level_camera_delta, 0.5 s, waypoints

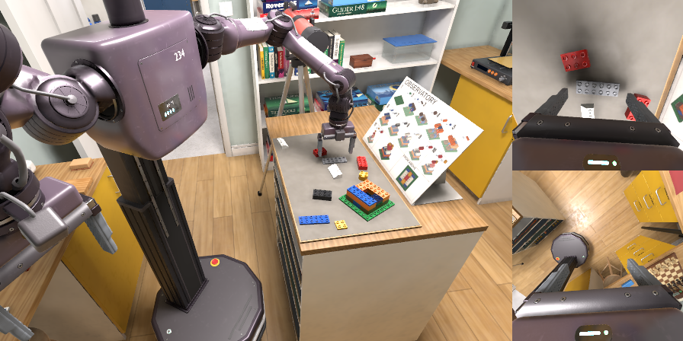R -252 309 195, 0 100 0, -44 0 -90, 110. L 261 680 953, 0 100 -1, 100 0 4, 110. Base. Camera 1557, -5 62 78, 100 8 0

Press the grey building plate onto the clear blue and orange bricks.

R500500500500500500500 L499510498 B500500500
